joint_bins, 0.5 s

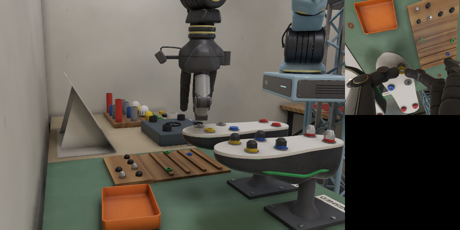R joints -71 36 -28 104 20 47 121, 481 484 188, 0 -5 -100, 4 -100 5, 11, tips 0 -20 158, 30 109 168, 0 15 161, -30 109 168. Torso joints 541. Camera 526 1162 316, 2 -98 -18, -100 -3 1

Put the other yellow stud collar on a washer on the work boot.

129 132 130 128 130 124 127 0 128 128 128 128 128 128 128 128 128 128 128 128 128
